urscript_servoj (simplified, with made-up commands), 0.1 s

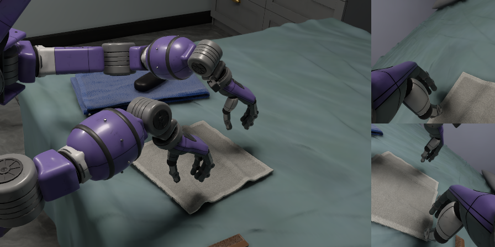R joints 139 14 -83 77 -103 62 -160, 689 85 92, 0 0 -100, 71 71 0, 32, tips 15 23 124, 21 70 126, 4 70 125, -12 71 122. L joints 128 42 -61 70 47 -85 50, 770 329 99, -1 -1 -100, -87 -49 1, 32, tips 15 -23 124, 21 -70 125, 4 -70 125, -12 -71 122. Torso joints 22. Camera 875 -737 767, -19 82 -54, 97 26 5
right: servoj([2.4268, 0.2429, -1.4534, 1.3410, -1.7900, 1.0878, -2.7879])
right: rq_move(170)
right: set_thumb([0.015, 0.023, 0.124])
right: set_index([0.021, 0.070, 0.126])
right: set_middle([0.004, 0.070, 0.125])
right: set_ring([-0.012, 0.071, 0.122])
left: servoj([2.2339, 0.7277, -1.0709, 1.2262, 0.8153, -1.4824, 0.8778])
left: rq_move(169)
left: set_thumb([0.015, -0.023, 0.124])
left: set_index([0.021, -0.070, 0.125])
left: set_middle([0.004, -0.070, 0.125])
left: set_ring([-0.012, -0.071, 0.122])
set_torso([0.022])

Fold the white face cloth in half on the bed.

right: servoj([2.3879, 0.2171, -1.4557, 1.2575, -1.7815, 1.0415, -2.8754])
left: servoj([2.2998, 0.5153, -1.1345, 0.9441, 0.7335, -1.4562, 0.9633])
left: set_thumb([0.015, -0.024, 0.124])
set_torso([0.023])
